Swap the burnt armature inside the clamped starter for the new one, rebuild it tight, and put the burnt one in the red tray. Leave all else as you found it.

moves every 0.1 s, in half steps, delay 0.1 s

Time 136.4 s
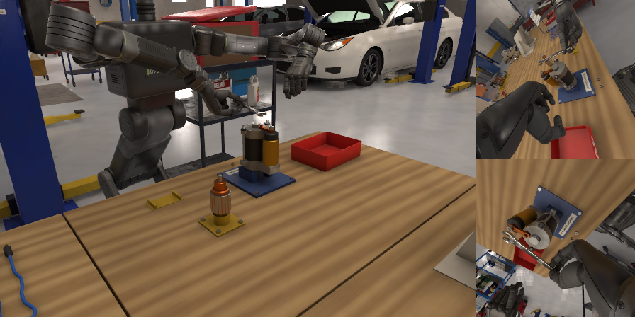C523 R499569525589514542489599491000t515539624i523554625m506553624r490543556l478541551e404512461 L543571545500600500554500584013t517473607i517433608m507457574r490460566l478461559e539538636

Re508520499
Rt499514495i498490496
R496500499
hold
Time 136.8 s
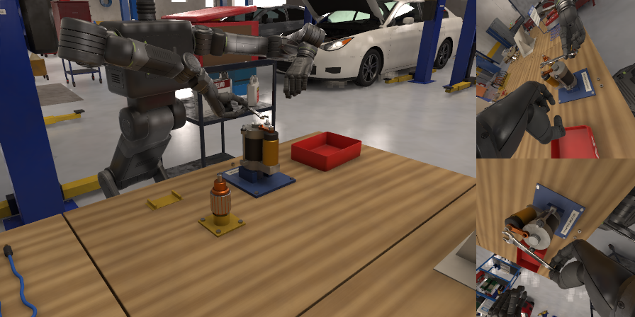C523 R501572527591513538489599492000t515539624i523554625m506553624r490543556l478541551e407516461 L543571545500600500554500584013t517473607i517433608m507457574r490460566l478461559e539538637

hold
hold
R496498499
R494500499
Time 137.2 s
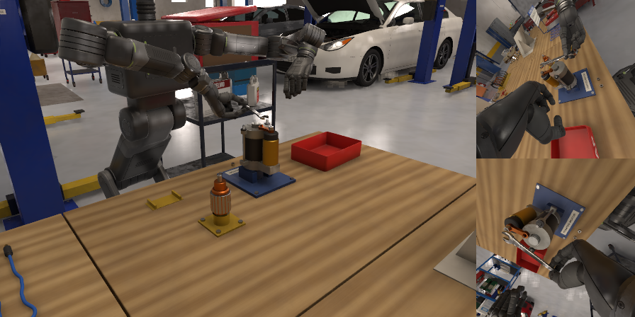C523 R501572527591513539489599492000t515539624i523554625m506553624r490543556l478541551e408516462 L543571545500600500554500584013t517473607i517433608m507457574r490460566l478461559e539538636

hold
R496498499
hold
R498498500
R502506500
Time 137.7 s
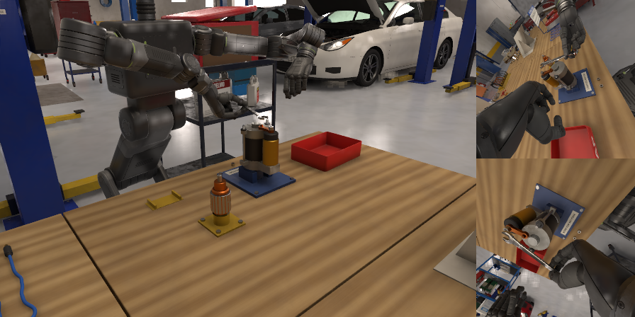C523 R501572527591513539489599492000t515539624i523554625m506553624r490543556l478541551e407517461 L543571545500600500554500584013t517473607i517433608m507457574r490460566l478461559e539538636

R506516503502500500500
R508522503504500501500
R508522501504502501500e512518502
R506516499
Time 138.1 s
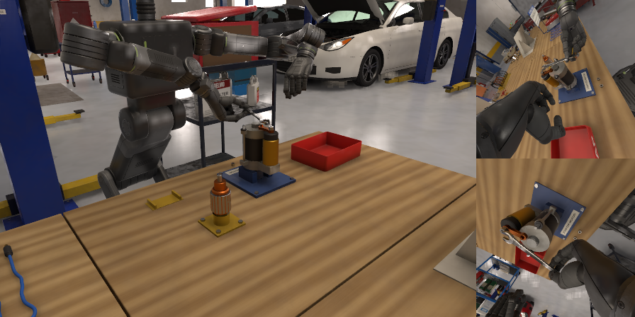C523 R503575527591513539489599493000t515539624i523554625m506553624r490543556l478541551e409520462 L543571545500600500554500584013t517473607i517433608m507457574r490460566l478461559e539538636

R505506497502500500500
R503498494
R501498496
R501498496i498489496m500497499
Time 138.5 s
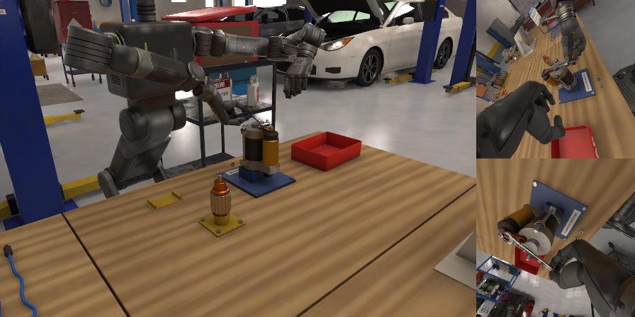C523 R504578526591513539488599495000t515539624i523554625m506553624r490543556l478541551e410521462 L543571545500600500554500584013t517473607i517433608m507457574r490460566l478461559e539539636

R499498494
R499498494
hold
R500498500
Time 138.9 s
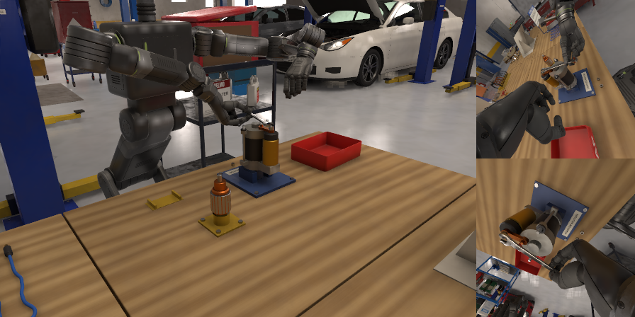C523 R505578525591513539488599495000t514539624i523553625m506553625r490543556l478541551e410520462 L543571545500600500554500584013t517473607i517433608m507457574r490460566l478461559e539539636

hold
R498496500
hold
hold
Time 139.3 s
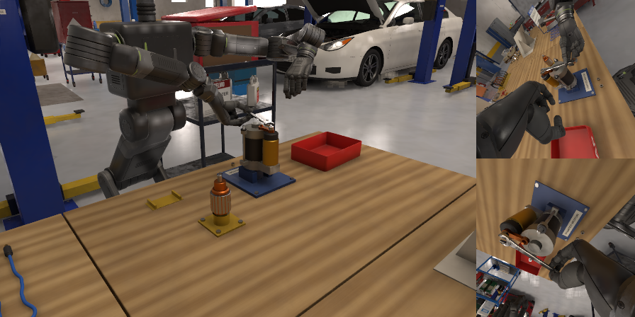C523 R505578525591513539488599495000t514539624i523553625m506553625r490543556l478541551e410520462 L543571545500600500554500584013t517473607i517433608m507457574r490460566l478461559e539539636

R493498503
R489498508
R488498512
R488496512
